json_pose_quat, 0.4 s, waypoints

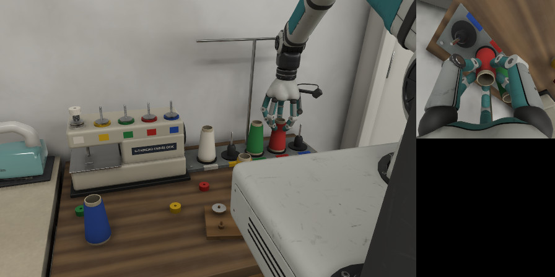R 719 -158 106, 0 0 -100, 11 99 0, 38, tips 0 -27 147, 26 -8 146, 16 22 147, -16 22 146, -25 -8 146. Base. Camera -156 340 524, 86 -26 -44, -28 -96 2
{"arm": {"position": [0.719, -0.158, 0.106], "rotation": [0.000, -0.056, -0.998, 0.000], "gripper": 0.038, "thumb": [0.000, -0.027, 0.147], "index": [0.026, -0.008, 0.146], "middle": [0.016, 0.022, 0.147], "ring": [-0.016, 0.022, 0.146], "little": [-0.025, -0.008, 0.146]}, "base": [0.000, 0.000, 0.000]}

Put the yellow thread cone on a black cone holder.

{"arm": {"position": [0.719, -0.157, 0.109], "gripper": 0.048, "thumb": [0.000, -0.032, 0.146], "index": [0.030, -0.010, 0.146], "middle": [0.019, 0.026, 0.147], "ring": [-0.020, 0.027, 0.146], "little": [-0.031, -0.010, 0.146]}}
